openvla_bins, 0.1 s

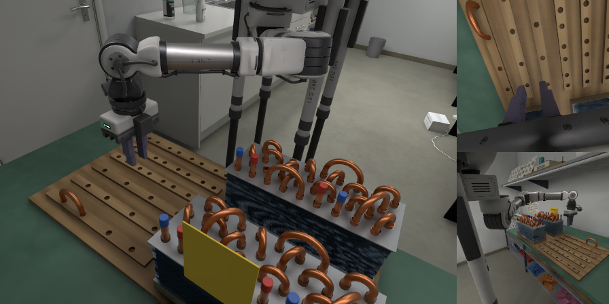R -203 10 651, -6 80 60, 54 -48 69, 22. Base. Camera 596, 7 -80 -59

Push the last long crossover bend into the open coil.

109 132 131 128 128 128 52 128 128 128
